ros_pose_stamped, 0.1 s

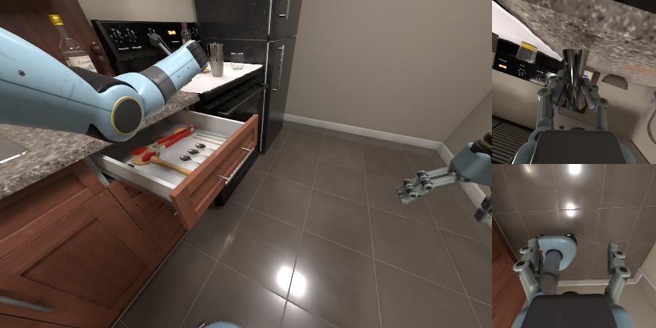R 515 -241 86, -1 0 -100, 0 -100 0, 104. L 631 621 221, 19 90 -40, -96 7 -28, 27. Camera 150 37 384, 69 33 -64, 43 -90 0
right_pose: {position: {x: 0.5146, y: -0.2409, z: 0.0859}, orientation: {x: 1.000, y: 0.000, z: -0.005, w: 0.002}}
right_gripper: {position: 0.1040}
left_pose: {position: {x: 0.6308, y: 0.6212, z: 0.2208}, orientation: {x: -0.624, y: 0.558, z: 0.274, w: 0.473}}
left_gripper: {position: 0.0275}

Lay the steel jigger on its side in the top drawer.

right_pose: {position: {x: 0.5144, y: -0.2411, z: 0.0859}, orientation: {x: 1.000, y: 0.000, z: -0.004, w: 0.002}}
left_pose: {position: {x: 0.6161, y: 0.6183, z: 0.2122}, orientation: {x: -0.705, y: 0.502, z: 0.213, w: 0.454}}
left_gripper: {position: 0.0000}
